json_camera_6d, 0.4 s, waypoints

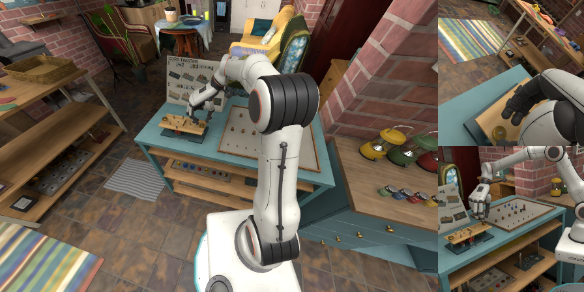R -91 -138 778, -2 62 78, -100 6 -7, 34, tips 21 39 176, 34 94 178, 9 94 178, -14 57 94, -31 55 85. Base. Head -6 51. Camera 645, 0 -62 -78
{"arm": {"position": [-0.091, -0.138, 0.778], "rotation": [0.090, 0.782, -0.616, -0.996, 0.056, -0.074], "gripper": 0.034, "thumb": [0.021, 0.039, 0.176], "index": [0.034, 0.094, 0.178], "middle": [0.009, 0.094, 0.178], "ring": [-0.014, 0.057, 0.094], "little": [-0.031, 0.055, 0.085]}, "base": [0.000, 0.000, 0.000], "head": [-0.100, 0.896]}

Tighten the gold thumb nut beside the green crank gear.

{"arm": {"position": [-0.090, -0.137, 0.779], "rotation": [0.090, 0.781, -0.619, -0.996, 0.057, -0.073], "gripper": 0.034, "thumb": [0.020, 0.039, 0.176], "index": [0.034, 0.094, 0.178], "middle": [0.009, 0.095, 0.178], "ring": [-0.014, 0.057, 0.094], "little": [-0.030, 0.056, 0.084]}, "base": [0.000, 0.000, 0.000], "head": [-0.101, 0.895]}
